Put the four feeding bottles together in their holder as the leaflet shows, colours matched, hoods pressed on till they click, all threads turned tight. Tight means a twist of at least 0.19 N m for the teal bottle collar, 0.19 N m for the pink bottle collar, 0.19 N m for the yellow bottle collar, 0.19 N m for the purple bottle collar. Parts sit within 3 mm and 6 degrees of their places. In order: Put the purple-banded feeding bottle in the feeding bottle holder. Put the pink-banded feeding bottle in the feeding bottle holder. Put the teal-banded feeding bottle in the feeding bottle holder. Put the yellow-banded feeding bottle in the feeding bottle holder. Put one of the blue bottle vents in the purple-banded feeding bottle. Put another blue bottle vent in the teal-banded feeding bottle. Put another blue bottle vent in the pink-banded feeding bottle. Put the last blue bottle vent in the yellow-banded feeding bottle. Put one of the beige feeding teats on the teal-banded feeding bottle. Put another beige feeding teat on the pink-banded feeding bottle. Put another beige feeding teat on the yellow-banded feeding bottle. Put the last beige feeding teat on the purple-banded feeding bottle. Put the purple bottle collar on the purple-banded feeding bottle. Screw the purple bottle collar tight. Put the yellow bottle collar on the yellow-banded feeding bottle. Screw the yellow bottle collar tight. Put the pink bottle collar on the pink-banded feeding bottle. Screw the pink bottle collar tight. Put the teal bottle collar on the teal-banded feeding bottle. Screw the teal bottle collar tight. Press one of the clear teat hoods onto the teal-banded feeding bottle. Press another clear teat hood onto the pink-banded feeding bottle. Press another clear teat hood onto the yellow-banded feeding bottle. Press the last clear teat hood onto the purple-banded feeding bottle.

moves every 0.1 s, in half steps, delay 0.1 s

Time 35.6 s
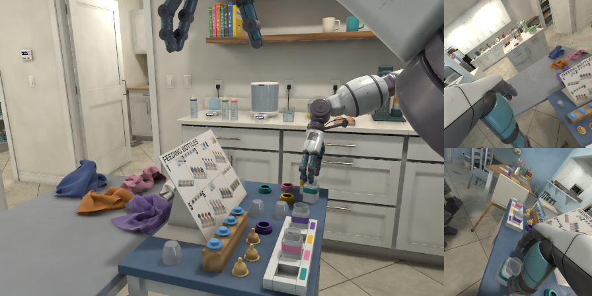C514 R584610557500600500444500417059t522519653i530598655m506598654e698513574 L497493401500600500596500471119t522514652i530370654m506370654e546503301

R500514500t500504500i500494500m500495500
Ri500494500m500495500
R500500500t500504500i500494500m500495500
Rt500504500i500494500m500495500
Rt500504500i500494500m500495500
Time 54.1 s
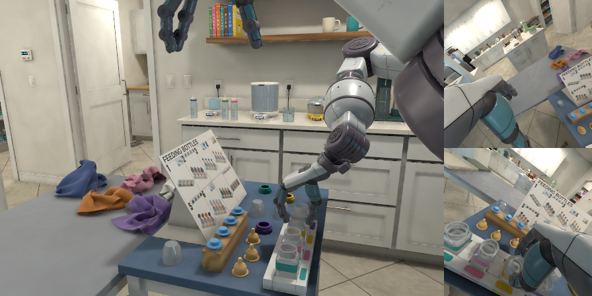C514 R551610475498600501407497537049t521521653i530590655m505591655e621502556 L496493401500600500596500471119t522514652i530370654m506370654e546503301

R493450501t500497500
R472430500t500501500i500501500e510456500
R453426499500500497500e501456492
R451446496499500496500e491468486
R460470492e485476484
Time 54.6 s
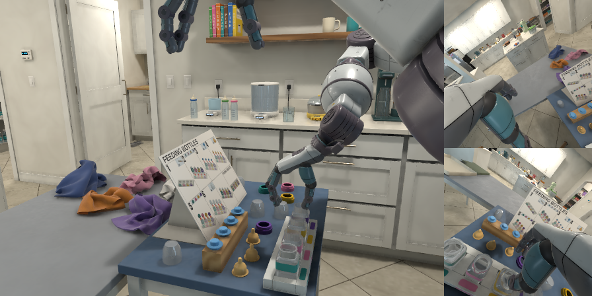C514 R544594475498600501407498537057t521519653i530596655m505596655e623492555 L497493401500600500596500471119t522514652i530370654m506370654e546503301

R481498492
hold
R498498501500500500500
hold
hold
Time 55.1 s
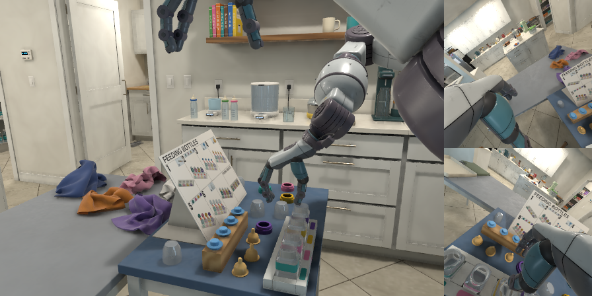C514 R541594474500600500407500537057t521519653i530596655m505596655e621491554 L497493401500600500596500471119t522514652i530370654m506370654e546503301

Rt500499500i500502500m501499500
Rt500492501i498510502m501487494
Rt500481501i495521501m501469475
Rt501474500i493527499m502462452
Rt501477498i494519497m502475453
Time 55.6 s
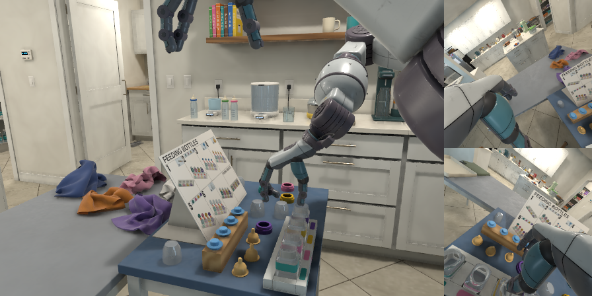C514 R541594474499600500407499537073t521497654i524622655m507559618e621491554 L497493401500600500596500471119t522514652i530370654m506370654e546503301

Rt500484497i496512497m502489469
Rm501499486
Rt500496499m500499492
Ri500503499
hold
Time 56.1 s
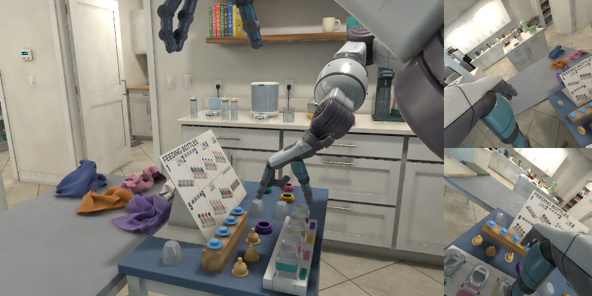C514 R541594474499600500407499537085t521486652i521628653m508555594e621491554 L496493401500600500596500471119t522514652i530370654m506370654e546503301

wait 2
R500498503
R500498510
R501494520503500500500
R501490530506502501500
R502486537506502501500
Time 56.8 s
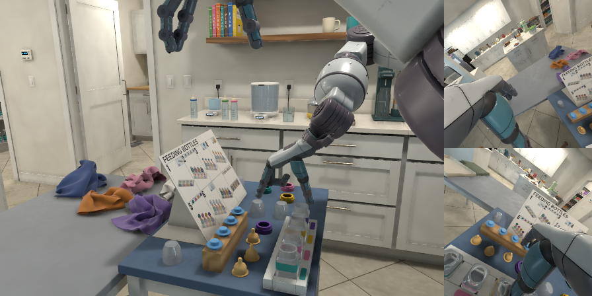C514 R541593477499600501407499537085t521486652i521629653m508555593e623490555 L496493401500600500596500471119t522514652i530370654m506370654e546503301

R505486547506504501500
R506482557508504501500e537478514
R507478566510506502500
R511474574511506501500
R513470580510506500500e560476523
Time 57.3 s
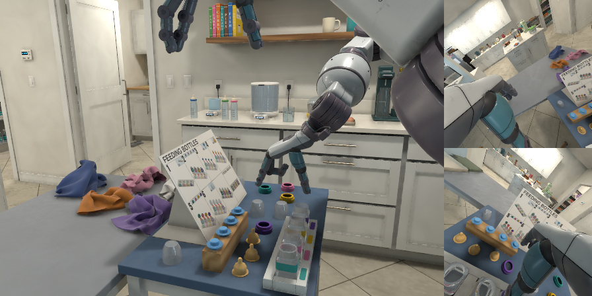C514 R543588493498600509409495540085t521486652i521629653m508555593e634486560 L496493401500600500596500471119t522514652i530370654m506370654e545504302

R520470584510506500500e562476519
R522468588510508500500e565482519
R528472591512508498500e572488522
R530468594512508498500e580488522
R535470593510510500500e582494521
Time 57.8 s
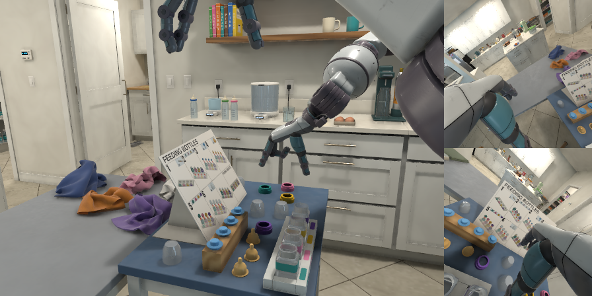C514 R549581516500599517411492545085t522486652i521629653m508555593e652482565 L496494401500600500596500471119t522514652i530370654m506370654e546504301

R541468591510510500500e586498520
R545474587509510498500e585506519
R548476585506508498500e587512515
R549478579503508497500e592516515
R551486572503508497500e588522513
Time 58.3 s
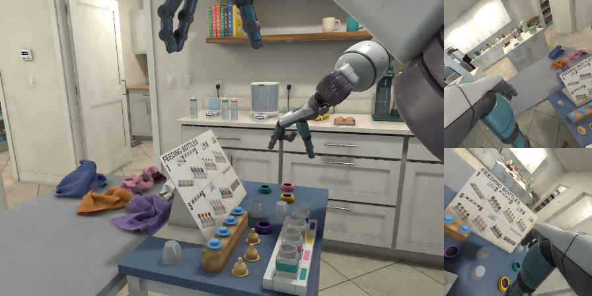C514 R561574538502598522415490551085t522486652i521629653m508555593e675485570 L497493401500600500596500471119t522514652i530370654m506370654e546503301

R552492564502508496500e581532511
R551496556e579540508
R549500548500504497500e576548508
R546506540497504497500e569552506
R541512531495502497500e562556503
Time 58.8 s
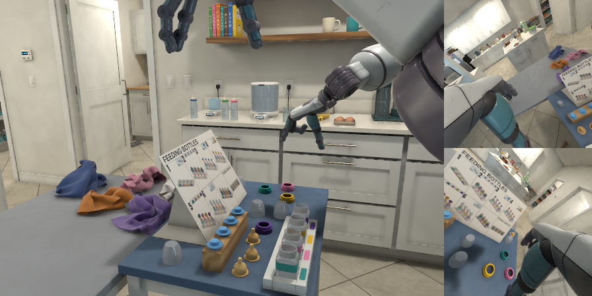C514 R573573550504597522417492555085t522486652i521629653m508555593e696496572 L497493401500600500596500471119t522514652i530370654m506370654e546503301

R536516522495500497500e559566503
R530516514494498499500e550566498
R525522505493498501500e542570497
R519522498493496501500
R512522493492496499500
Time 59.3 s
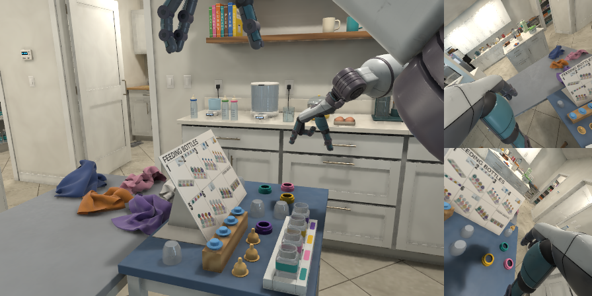C514 R580578554505599516416496554085t522486652i521629653m508555593e709515572 L497493401500600500596500471119t522514652i530370654m506370654e546503301

R508526488492494499500e518568493
R502522483493494501500e511572494
R497522477491492502500e508574494
R493518475491492502500e499566493
R490520472491492502500e496564493
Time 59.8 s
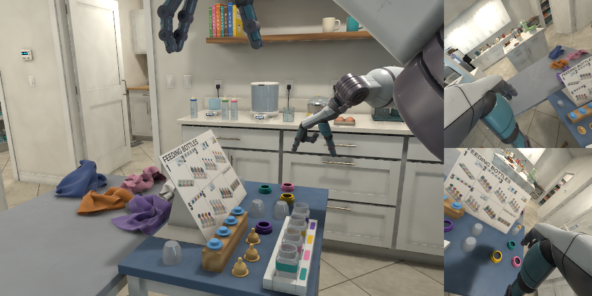C514 R581583549504600509413499549085t522486652i521629653m508555593e711532571 L497493401500600500596500471119t522514652i530370654m506370654e546504302

R486516470493492504500e491560492
R486514470494492502500e489554493
R487512472494492502500e488550492
R486508473494492502500e489544493
R487508475496492501500e488538494
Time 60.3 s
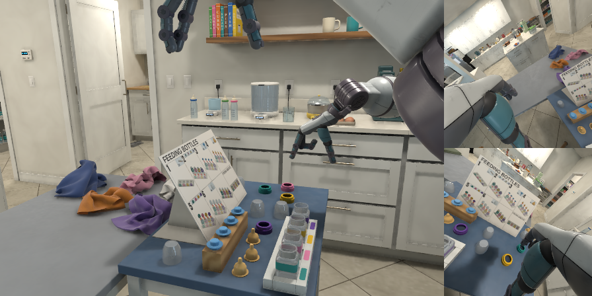C514 R578587541501600503410500543085t522486652i521629653m508555593e709545569 L496493401500600500596500471119t522514652i530370654m506370654e546503301

R488506476496492501500e488532494
R489504480497494503500e491524495
R491504486497496503500e493520495
R494504489
R496500493498498501500
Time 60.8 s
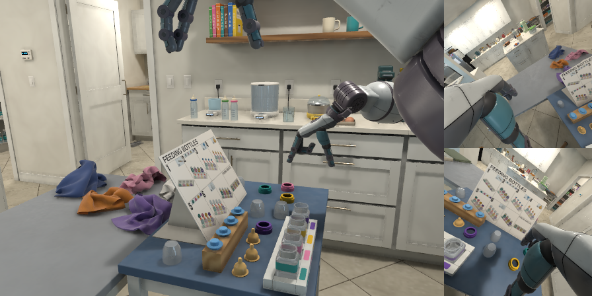C514 R575588536500600500408500538085t522486652i521629653m508555593e706551568 L497493401500600500596500471119t522514652i530370654m506370654e546503301

hold
R500500500
hold
hold
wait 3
R488498489t500507502i500498501
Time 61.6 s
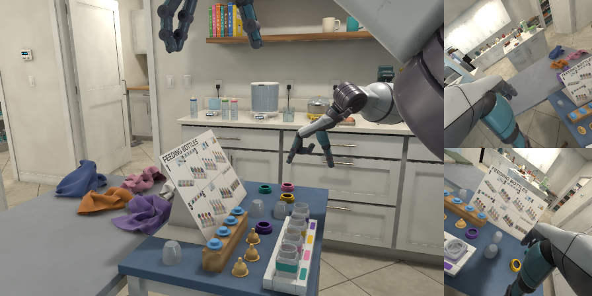C514 R575588536499600500407500537085t522486652i521629653m508555593e706552568 L497493401500600500596500471119t522514652i530370654m506370654e546503301

R474496475t500510502i500495502
R456502459t500513501i500492501
R440510446t500512500i500490501
R428518434t500510500i500491500
R421522428502498499500t500509500i500493499
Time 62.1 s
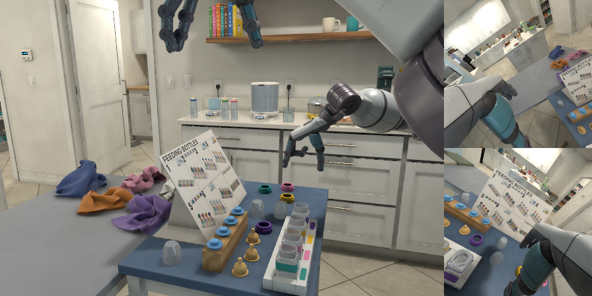C514 R563590525500600500407500537062t522503653i522615656m508555593e688569563 L497493401500600500596500471119t522514652i530370654m506370654e546503302

R419524426t500509500i500493499
R419524426500498500500t500509496i500492500
R418522428500498500500t501510489i500491496
R416522429t502510485i501490490
R415518430501498502500t502508485i502490485
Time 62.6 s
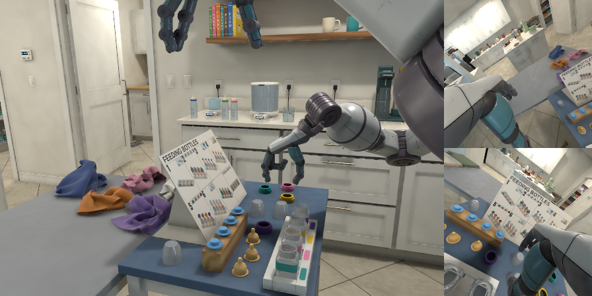C514 R542595506501600500407501536039t523519644i522601651m508555593e659585551 L497493401500600500596500471119t522514652i530370654m506370654e546503302

R415514430500496503500t501505489i502491484
R413512429t500505494i501496492e406520448
R415514430i501496496e409514445
R415516430t500501500i500500501
R415516430501498502500t500503499i500497500m500500497
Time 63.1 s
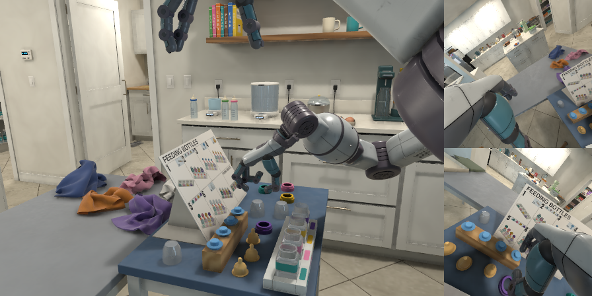C514 R518599486501600500406501534027t524526633i524592637m508555593e634591537 L497493401500600500596500471119t522514652i530370654m506370654e546503302

R416522429t500499500i500499499m501500500
R418526430t500501500i500498498
R427530436t501504499i501496497m500500498
R439534447t500501500i500500499m500500501e455504454
R459538466
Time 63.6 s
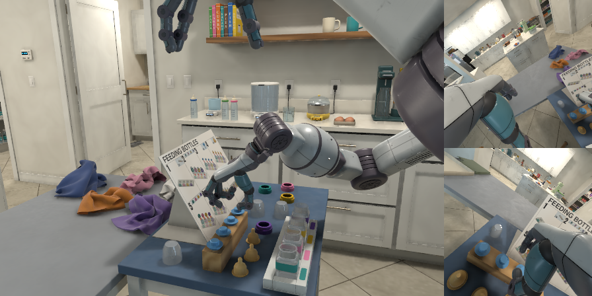C514 R501605471501600500406501533022t524529632i525588634m509555591e617592521 L496493401500600500596500471119t522514652i530370654m506370654e546503302

R480540485t500498501m500500502
R495528497i500500501
hold
R500500500498500501500
hold
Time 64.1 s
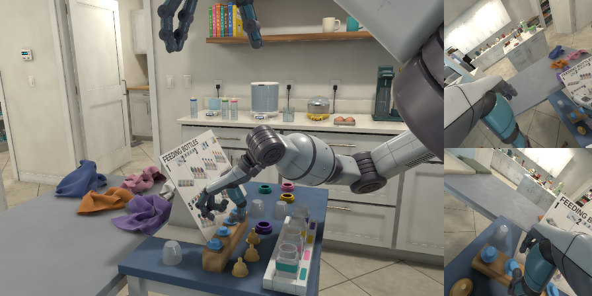C514 R498610469500600500406500533024t524527633i525589635m509554593e616594519 L497493401500600500596500471119t522514652i530370654m506370654e546503302

hold
R501516502t500503500i500497500
R501530502498500501500t500505500i501495500
R501536502i501495500
R501526502t500503500i501495500
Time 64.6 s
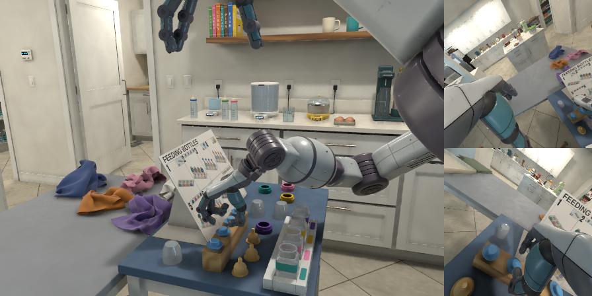C514 R498615469500600499406500533018t524531633i526585635m509554593e618596518 L497493401500600500596500471119t522514652i530370654m506370654e546504302

R500514500t500502500i500495500
Ri500495500
Rt500502500i501495500
Rt500503500i501495500
Rt500504500i501495500
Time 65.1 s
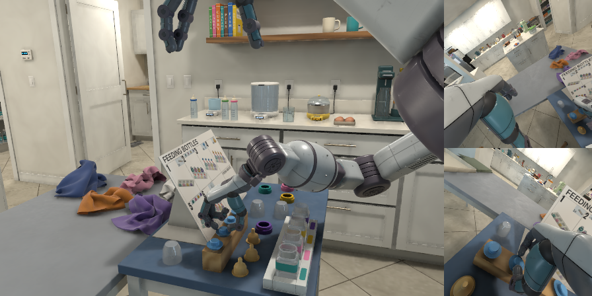C514 R498617469500600499406500533011t524534633i527577635m509554593e619597518 L497493401500600500596500471119t522514652i530370654m506370654e546503302

Rt500504500i500495500
Rt500504500i500495500
Rt500500499i500499499m500500499
Rt500502498i501497498m500500497
Rm500499496
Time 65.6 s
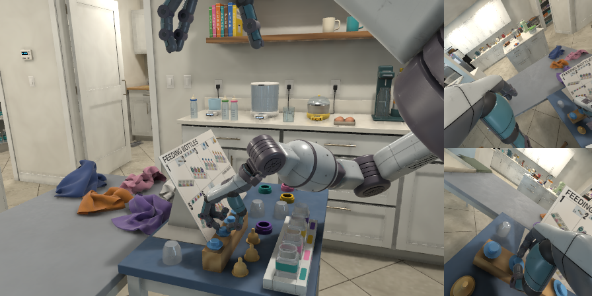C514 R498617469500600499406500533008t524536633i527574635m509555592e619597518 L497493401500600500596500471119t522514652i530370654m506370654e546504302

Rt500504499i500496499m500500496
Rt500502499i500498499m500500496
R500500500m500500496
R500498500m500500497
R498496501
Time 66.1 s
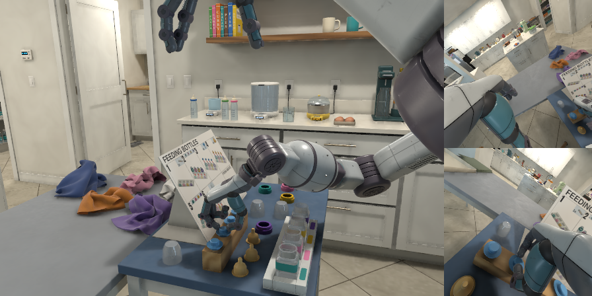C514 R498617469500600499406500533008t524536633i527574635m509554585e619597518 L497493401500600500596500471119t522514652i530370654m506370654e546504302

R498480501
R500456500
R500434500
R500426500e474468509
R508434504
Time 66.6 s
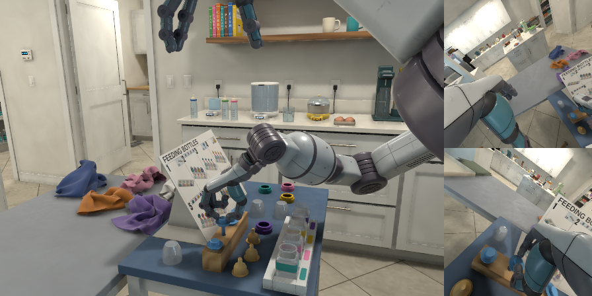C514 R498603469499600499406500533008t524536633i527574635m509554585e615593519 L497493401500600500596500471119t522514652i530370654m506370654e546503302

R523450509
R548468518
R572472529
R591472539
R601472542t500503499i500496499m500500499
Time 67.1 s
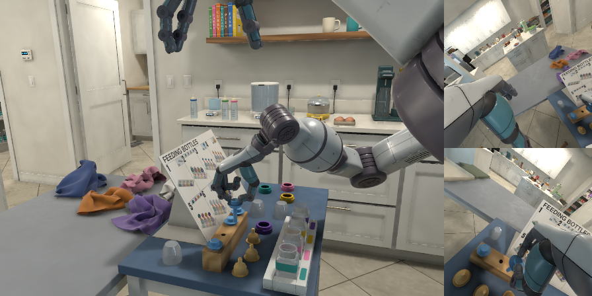C514 R512595474499600499406499533008t524536633i527574635m509554585e622592527 L496493401500600500596500471119t522514652i530370654m506370654e546504301

R607474542m500500498e574496559
R607476542m500501497e578490560
R605480546t500504499i501495498m500501497
R604486549500500497500m500501497
R603490550m500500497
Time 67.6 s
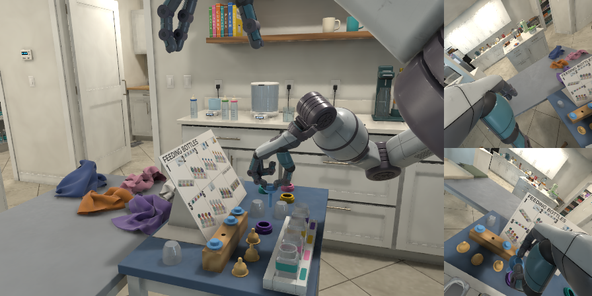C514 R538590485498600499406499533008t524536634i527574636m509555581e643590542 L496493401500600500596500471119t522514652i530370654m506370654e546503301

R602494549t501505498
R589502543
R569510534
R543526521500500497500
R520550509t500503498i500497498
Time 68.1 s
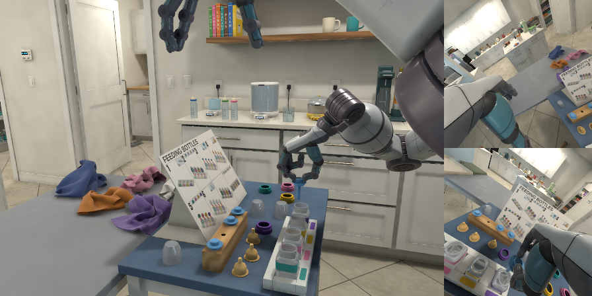C514 R558591495499600500406499533008t524536634i527574636m509555579e666587551 L497493401500600500596500471119t522514652i530370654m506370654e546503301

R504566502t500502499i500498499m500500502
R498570501m500500504
R498552501
R500528500m500500503
hold
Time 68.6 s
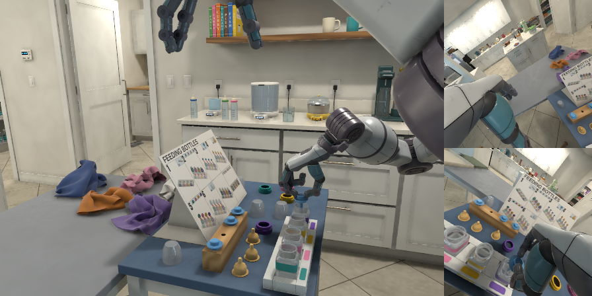C514 R558605496500600500406500533008t524536633i527574636m509555583e673590550 L497493401500600500596500471119t522514652i530370654m506370654e546503301

hold
hold
R500502500
R503504500498500501500e505494506
R503506500e507496505
R500508500e507498502
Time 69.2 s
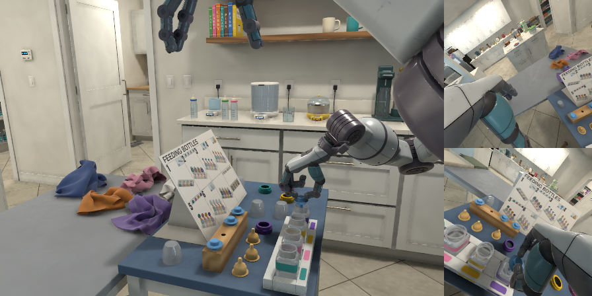C514 R559606495499600499406500533008t524536633i527574636m509555584e674590551 L496493401500600500596500471119t522514652i530370654m506370654e546504302

R500510500e504502499
R500510500e504502499
R500510500
R497508500
R500510500
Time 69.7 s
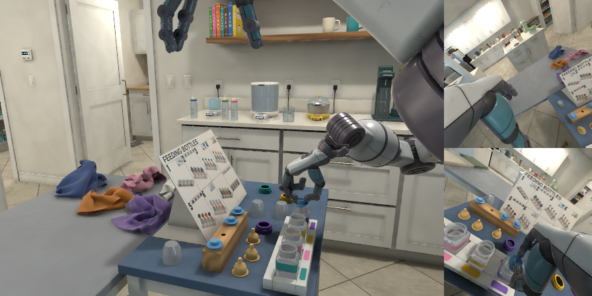C514 R558608495499600499406500533008t524536634i527574636m509555584e674590550 L497493401500600500596500471119t522514652i530370654m506370654e546503302

R502510499
R500508500
hold
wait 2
R501500502t500501499i500499499
Rt500500501i500499500
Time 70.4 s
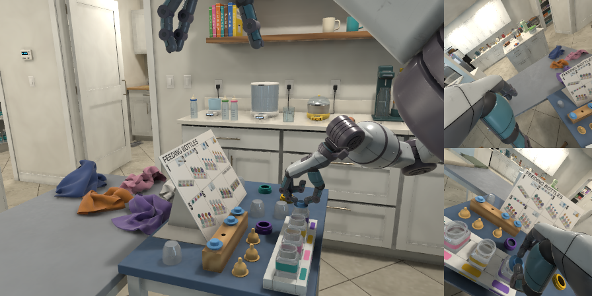C514 R558609495499600499406500533008t524536634i527574636m509555584e675591550 L497493401500600500596500471119t522514652i530370654m506370654e546504302

Rt500499500i500501500
hold
Rt500498500i500502500
Rt500497500i499505500m500500502
R500498500t500495500i499508500m500499505
R499494498t500493500i499510500m500499506
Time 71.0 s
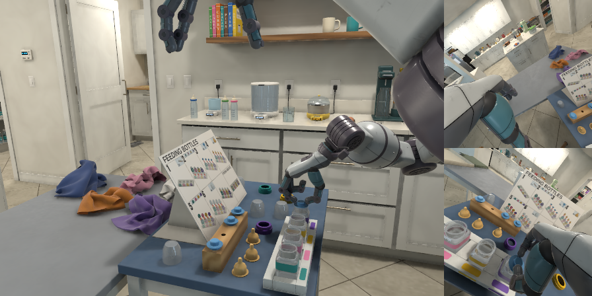C514 R558609496499600499406500533014t524533634i526579636m509555586e675591550 L497493401500600500596500471119t522514652i530370654m506370654e546504302

R496480498t500492500i499511500m500500506
R490468498
R465466492t500498499
R439474485t500501500m500500501
R410484478i500500499
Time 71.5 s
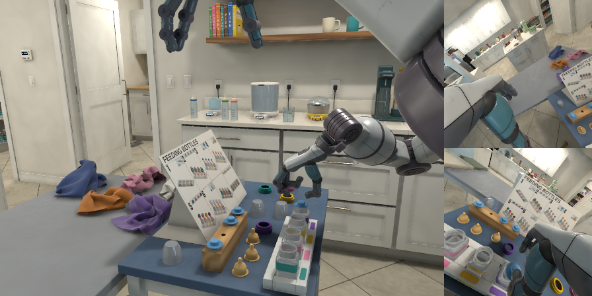C514 R550603493499600499406500533026t524526633i525590636m509555592e666592548 L497493401500600500596500471119t522514652i530370654m506370654e546503302

R392490475t500501500
R384498471e390510453
R384504471e397504453
R384512478e405500453
R385518485501500502500
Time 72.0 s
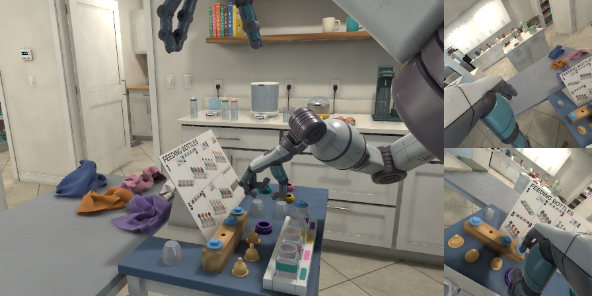C514 R524603487500600499406501533025t524527633i525590635m509554592e639594536 L496493401500600500596500471119t522514652i530370654m506370654e546503302

R394522491
R408524492
R438528497
R467534498
R490524500
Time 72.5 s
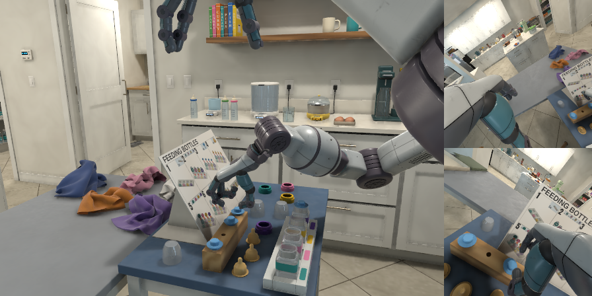C514 R504610485501600500406501533025t524527633i525590635m509554592e626594528 L496493401500600500596500471119t522514652i530370654m506370654e546504302

hold
R500500500
hold
hold
R500516500t500503500i500497500
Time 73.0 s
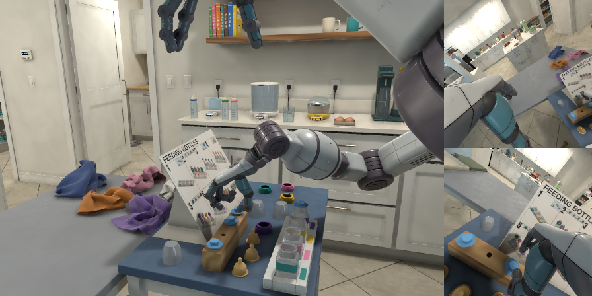C514 R504611485500600500406500533025t524527633i525590635m509554592e627595527 L496493401500600500596500471119t522514652i530370654m506370654e546504302

R500528500t500505500i500495500
R500534500
R500526500t500503500i501495500
R500518500t500502500i501496500
Ri501496500
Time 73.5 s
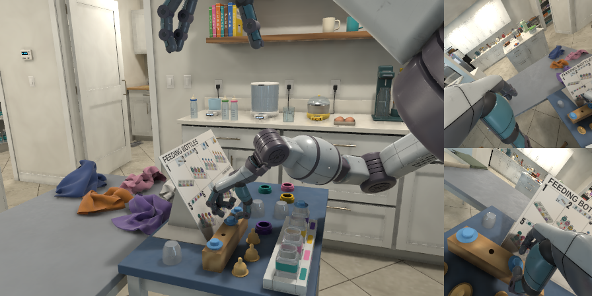C514 R504617485500600500406500533016t524532633i526583635m509554592e629597526 L497493401500600500596500471119t522514652i530370654m506370654e546504302

Rt500502500i500496501
Rt500503500i500496501
Rt500504500i500495500
Rt500504500i501495500
Rt500503500i501495500
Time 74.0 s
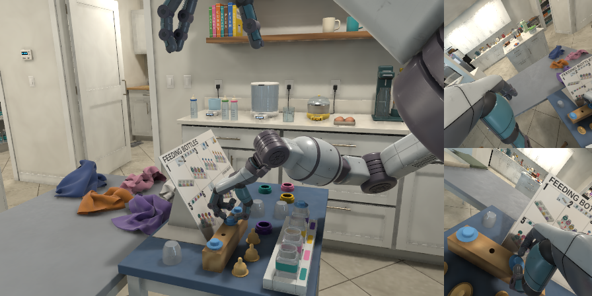C514 R504617485500600500406500533009t524536634i527576636m509554592e629597526 L497493401500600500596500471119t522514652i530370654m506370654e546504302

Rt500498500i501495500
Rt500500499i500498499
Rt500503498i500498498m500500497
Rm500499496
R500500500t500505499i500497499
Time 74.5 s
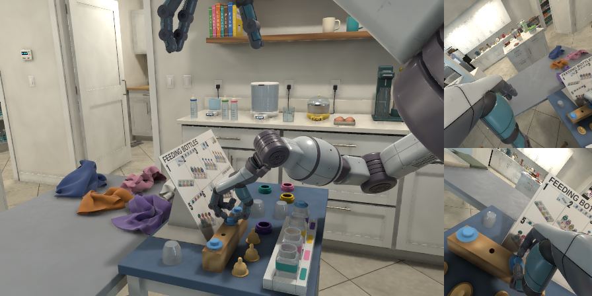C514 R504617485500600499406500533008t524536633i527575635m509554590e629597526 L497493401500600500596500471119t522514652i530370654m506370654e546504302

R500498500i501496499m500500496
R500496500m500500496
R500496500t500502499i500497499m500500496
R500480500m500501497e492488506
R500454500m500501499e485478510
